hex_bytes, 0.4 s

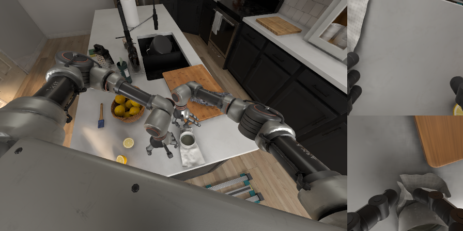R 48 675 383, 6 98 -17, 100 -5 7, 18, tips 0 -18 145, 23 103 129, 0 17 146, -23 103 129. L -56 609 219, 0 100 0, -90 0 -43, 111, tips 0 66 145, 23 -63 147, 0 -63 147, -23 -63 147. Base. Head 15 56. Camera 723, 0 83 56, 100 0 0

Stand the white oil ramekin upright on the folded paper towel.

80086D6DC8BC7F6882C638007E68008008008008008178008008008008008008008008008001D8800800800800800800800800800800800800800800800800800
